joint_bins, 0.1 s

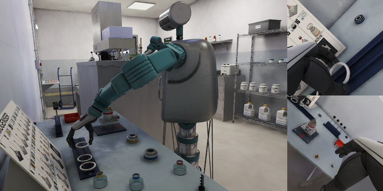R joints 67 69 -24 137 100 -89 21, 332 -228 348, 0 0 -100, 70 71 0, 96, tips 15 -12 123, 21 106 124, 4 106 125. L joints 39 81 -65 117 28 -67 98, 404 461 49, 0 0 -100, -72 -69 0, 51, tips 15 -14 125, 24 -80 125, 6 -80 125. Torso joints 364. Base. Camera -109 1109 393, 32 -93 -18, -95 -32 -3

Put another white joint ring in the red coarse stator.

128 128 128 128 128 128 128 255 128 128 128 128 128 128 128 128 128 134 126 133 138 134 117 119 96 128 128 128 128 128 128 128 128 128 128 128 128 128
